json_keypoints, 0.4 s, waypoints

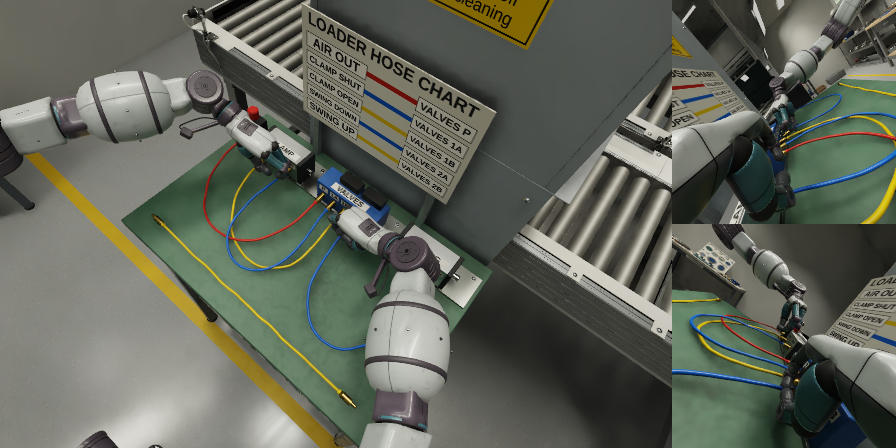R 864 -66 891, 13 40 -91, 16 90 41, 0, tips 25 50 133, 29 65 135, 9 56 78. L 857 156 938, 12 -38 -91, -11 91 -40, 8, tips 24 -38 133, 26 -79 135, 8 -54 93. Base. Camera 461 -324 1746, 42 29 -86, 65 -76 6
{"right": {"points": [849.0, -113.4, 999.9, 862.8, -75.0, 886.7, 866.0, -57.1, 894.9], "thumb": [24.6, 49.5, 133.2], "index": [29.3, 64.6, 135.3], "middle": [8.8, 56.1, 78.2]}, "left": {"points": [841.7, 202.0, 1048.0, 855.0, 168.6, 932.6, 858.2, 143.0, 943.8], "thumb": [24.1, -38.1, 133.3], "index": [26.1, -78.9, 135.3], "middle": [8.5, -54.4, 93.0]}, "base": [0.0, 0.0, 0.000]}

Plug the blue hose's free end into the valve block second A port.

{"right": {"points": [851.5, -114.4, 1000.0, 865.2, -76.5, 886.5, 869.1, -58.6, 894.7], "thumb": [25.1, 58.1, 128.6], "index": [29.8, 56.6, 131.0], "middle": [8.8, 56.0, 78.3]}, "left": {"points": [841.7, 201.9, 1048.0, 855.0, 168.7, 932.7, 858.1, 142.9, 943.9], "thumb": [24.2, -37.4, 132.6], "index": [25.9, -79.1, 135.2], "middle": [8.5, -54.4, 93.2]}, "base": [0.1, 0.0, 0.000]}
